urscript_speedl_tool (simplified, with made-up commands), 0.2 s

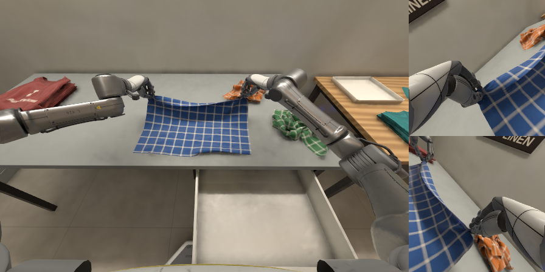R 199 434 646, -23 92 31, -54 -39 74, 0, tips 18 48 135, 28 57 136, 6 52 134, -12 51 132. L -265 434 642, 12 92 37, -29 39 -87, 0, tips 18 -44 133, 25 -60 135, 6 -59 135, -11 -55 131. Base. Head 0 49. Camera 1367, 0 75 66, 100 0 0

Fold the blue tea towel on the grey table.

right: speedl(in_tool([0.037, -0.030, -0.028, 0.00, 0.00, 0.00]), a=5)
right: rq_move(255)
right: set_thumb([0.000, 0.000, 0.000])
right: set_index([0.000, 0.000, 0.000])
right: set_middle([0.000, 0.000, 0.000])
right: set_ring([0.000, 0.000, 0.000])
left: speedl(in_tool([0.001, 0.032, -0.030, 0.00, 0.00, 0.00]), a=5)
left: rq_move(255)
left: set_thumb([0.000, 0.000, 0.000])
left: set_index([0.000, 0.000, 0.000])
left: set_middle([0.000, 0.000, 0.000])
left: set_ring([0.000, 0.000, 0.000])
set_base([0.000, 0.000, 0.00])
set_head([0.00, 0.00])
